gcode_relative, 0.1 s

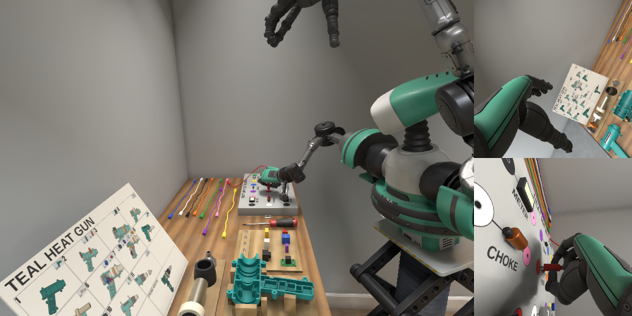R 350 -490 59, -21 -72 -67, 83 -49 26, 2, tips 16 34 107, 19 56 107, 7 45 63, -10 43 57, -22 41 51. L 476 135 598, 34 20 -92, -73 68 -12, 96, tips 15 12 123, 21 -106 124, 4 -106 125, -13 -107 122, -28 -104 102. Base. Camera 717 664 536, -19 -94 -27, -98 21 -5

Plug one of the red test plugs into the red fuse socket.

T1 G91 G1 X0.3 Y0.6 Z-1.6 A0.0 B0.0 C0.0 S0.0
T1 M100 (thumb) 1.0 6.1 -5.6
T1 M100 (index) 1.5 -5.3 -5.3
